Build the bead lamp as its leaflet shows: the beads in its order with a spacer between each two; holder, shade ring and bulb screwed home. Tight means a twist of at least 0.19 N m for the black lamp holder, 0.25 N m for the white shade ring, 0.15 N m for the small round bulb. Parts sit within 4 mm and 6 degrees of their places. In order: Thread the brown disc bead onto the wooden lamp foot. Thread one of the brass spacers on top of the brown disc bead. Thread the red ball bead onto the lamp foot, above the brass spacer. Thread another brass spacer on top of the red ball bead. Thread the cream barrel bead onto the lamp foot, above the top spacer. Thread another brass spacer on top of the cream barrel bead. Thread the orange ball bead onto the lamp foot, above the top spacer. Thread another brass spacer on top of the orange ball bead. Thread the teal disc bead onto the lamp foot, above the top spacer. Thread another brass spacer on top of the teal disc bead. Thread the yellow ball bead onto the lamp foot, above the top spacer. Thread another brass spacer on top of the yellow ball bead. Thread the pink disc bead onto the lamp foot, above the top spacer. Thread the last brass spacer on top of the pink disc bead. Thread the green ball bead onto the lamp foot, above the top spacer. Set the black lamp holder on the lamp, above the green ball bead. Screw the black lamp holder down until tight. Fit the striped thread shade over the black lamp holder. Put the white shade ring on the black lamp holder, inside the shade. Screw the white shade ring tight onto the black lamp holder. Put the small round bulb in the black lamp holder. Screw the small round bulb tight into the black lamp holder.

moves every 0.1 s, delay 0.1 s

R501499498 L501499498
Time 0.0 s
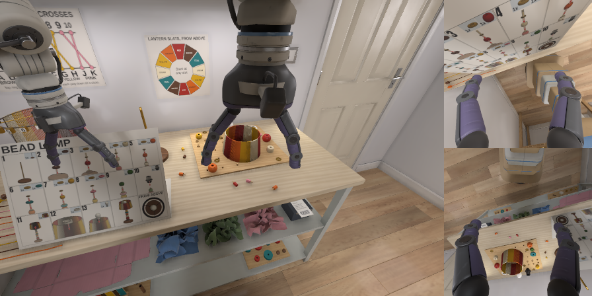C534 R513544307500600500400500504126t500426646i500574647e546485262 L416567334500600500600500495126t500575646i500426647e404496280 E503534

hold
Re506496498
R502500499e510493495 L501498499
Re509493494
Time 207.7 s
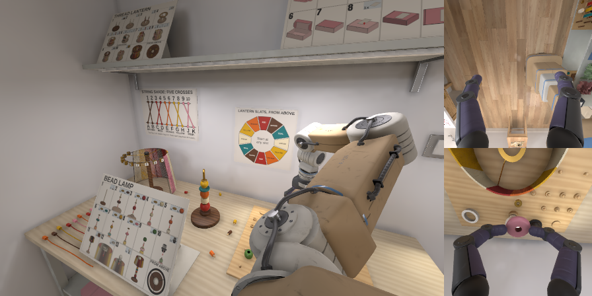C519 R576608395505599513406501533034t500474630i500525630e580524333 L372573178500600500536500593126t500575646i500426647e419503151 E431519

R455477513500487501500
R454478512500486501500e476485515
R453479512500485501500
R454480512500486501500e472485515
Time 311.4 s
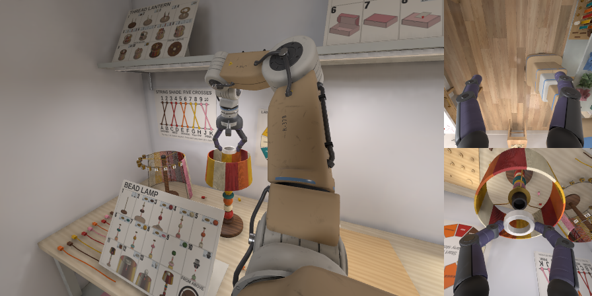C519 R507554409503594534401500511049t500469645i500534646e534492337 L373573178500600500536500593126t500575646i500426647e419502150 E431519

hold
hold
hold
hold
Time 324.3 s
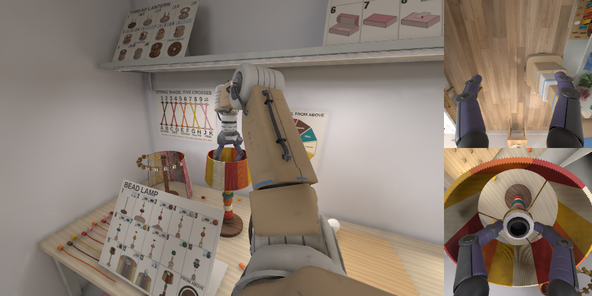C519 R507573409500600500405500468049t500468646i500533646e519500346 L372573178500600500536500593126t500575646i500426647e419503151 E431519

R500498500501555500500
R499499500501555500500
R500499499500554500500
R501499499500541500500e495506505
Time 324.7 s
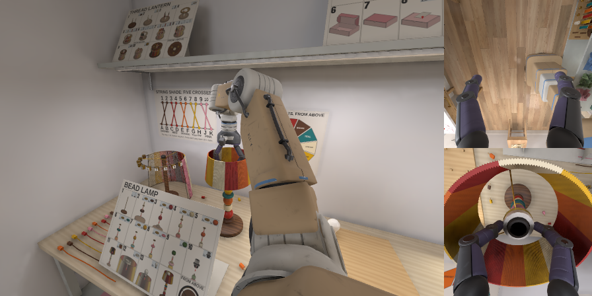C519 R507573409500600500411500546049t500468646i500533646e519503348 L372573178500600500536500593126t500575646i500426647e419502151 E431519

R501499500500519500500
R501498500500505500500
hold
Rt500522494i500468490
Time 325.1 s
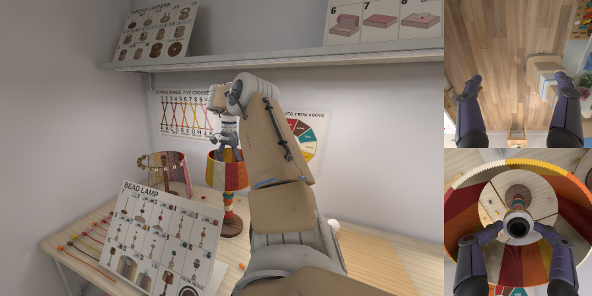C519 R507573409500600500434501575049t500467646i500533646e518504350 L372574178500600500536500593126t500575646i500426647e420503151 E431519

Rt500511498i500484497
Rt500499500i500500501
R501498500501498500500t500498500i500502500
R501498500501497500500t500497500i500505500
R501499499500491500500t500496500i500506500
R501499499500483500500t500496500i500505500
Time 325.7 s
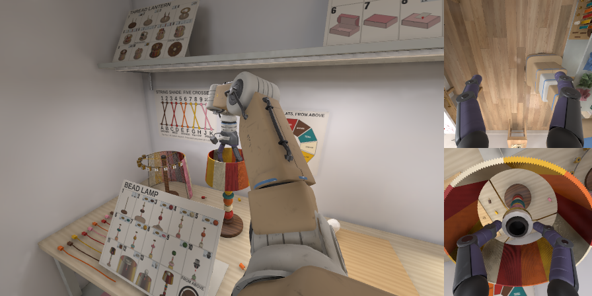C519 R507573409500600500433500574055t500463646i500535647e518504349 L373573178500600500536500593126t500575646i500426647e420503151 E431519

R500498498500471500500
R500498498500458500500t500499500i500501500
R501498498500449500500
R501498498500446500500
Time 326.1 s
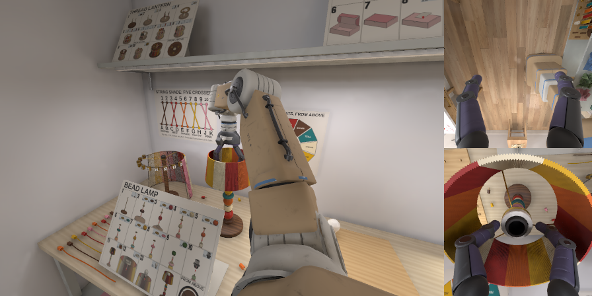C519 R507573409500600500412500548063t500460646i500539647e519502348 L373573178500600500536500593126t500575646i500426647e420503150 E431519

R501498498500447501500
R501498499500448501500
R501498499500447500500
R500498498500447500500
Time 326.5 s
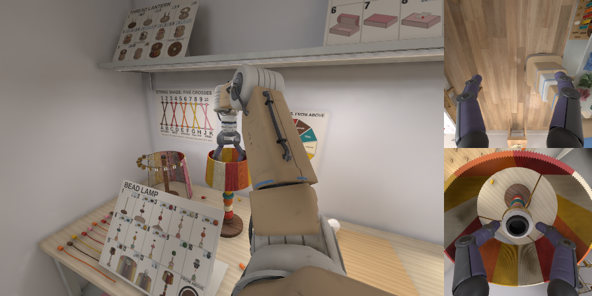C519 R507573409500600500408500462063t500460646i500540647e519500346 L373573178500600500536500593126t500575646i500426647e420503151 E431519

R500498498501448500500
R501498498501448500500
R501498499500448500500
R501498499500448500500
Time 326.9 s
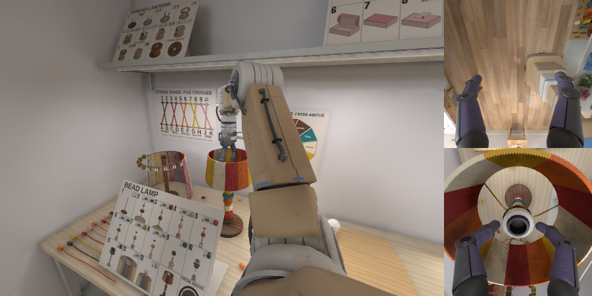C519 R507573409501600500463500407063t500460646i500540647e518498344 L373573178500600500536500593126t500575646i500426647e420503151 E431519

R501498499500447501500
R501498498500447501500
R501498498500446500500
R500498498500447500500
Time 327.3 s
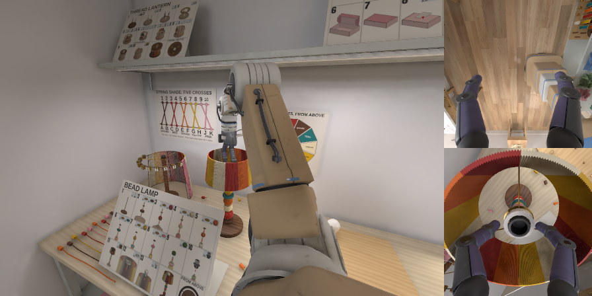C519 R507573409500600500540500408063t500460646i500540647e517498344 L373573178500600500536500593126t500575646i500426647e420503151 E431519

R500499499500446500500
R501499499500448500500
R501498498500447500500
R501498498500447500500
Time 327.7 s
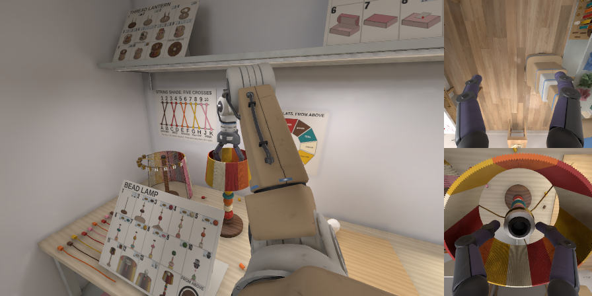C519 R507573410501600500594499465063t500460646i500540647e516499345 L373573178500600500536500593126t500575646i500426647e420503151 E431519

R501498499500448501500e500511509
R501499499499447501500
R501499498499448500500
R501499498500447500500
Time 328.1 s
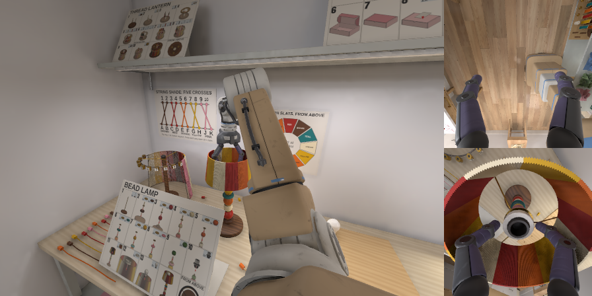C519 R507573410500600500595500532063t500460646i500540647e515502348 L373573178500600500536500593126t500575646i500426647e420503151 E431519

R501498498500460500500
R501498498500482500500
R500498498500496501500
hold
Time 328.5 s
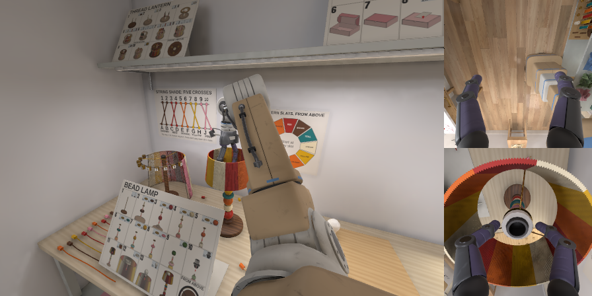C519 R507573409501600500555499583063t500460646i500540647e515505350 L373573178500600500536500593126t500575646i500426647e420502151 E431519

R501499498t500501500i500499500
Rt500507500i500493500
Ri500490499
R501498498500500500500t500505500i500495500
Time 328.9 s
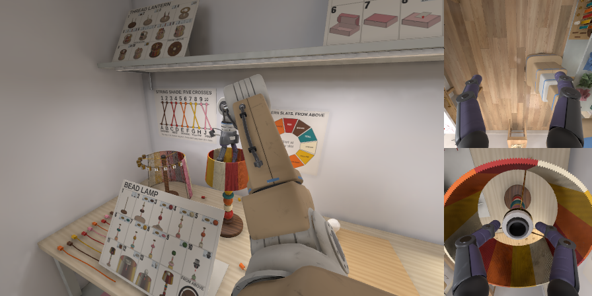C519 R507573409500600500555500584060t500462646i500538647e516505350 L373573178500600500536500593126t500575646i500426647e420502151 E431519

Rt500499500i500499500
Rt500509498i500488497
Rt500518496i500475493
Rt500524493i500467489
hold
R500498498500508500500t500524493i500468489
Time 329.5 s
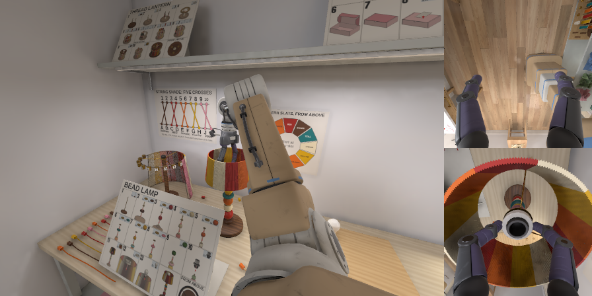C519 R507573409500600500555500584050t500466646i500532646e516505350 L373573178500600500536500593126t500575646i500426647e420502151 E431519

R500498498500520500500
R501498498500533500500i500467489
R501498498500544500500
R500498498500551500500
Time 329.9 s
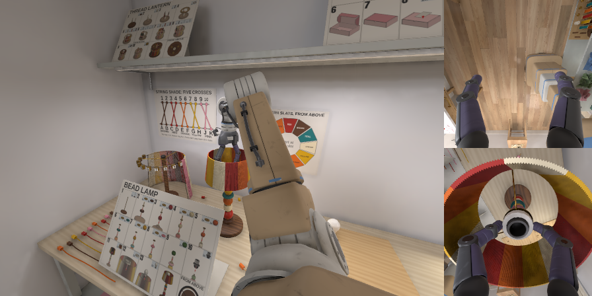C519 R507573409500600500581500559049t500466646i500532646e515504349 L372573178500600500536500593126t500575646i500426647e420502150 E431519

R500498498501552500500
R500498498501553500500
R500498498501552500500
R500498498500553500500
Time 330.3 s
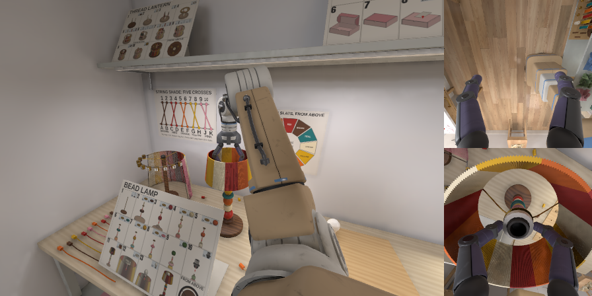C519 R507573409500600500599500486049t500467645i500533646e515501346 L372573178500600500536500593126t500575646i500426647e419503151 E431519

R499498498500552500500
R499498498501552500500
R499498498501551500500
R499498498501553500500
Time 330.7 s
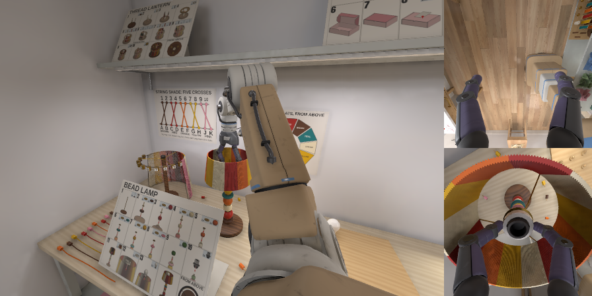C519 R507573409500600500561500420049t500467645i500533646e516499344 L372573178500600500536500593126t500575646i500426647e419503151 E431519

R500498499501552500500
R500498499501552500500
R499498499500553501500
R499498499500551500500
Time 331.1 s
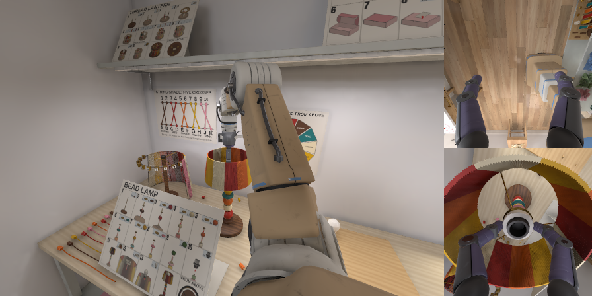C519 R507573409501600500497500400049t500467646i500533646e517498344 L372573178500600500536500593126t500575646i500426647e419503151 E431519

R500498499501552500500
R500498499501552500500
R500498500501551500500
R500498500500552500500
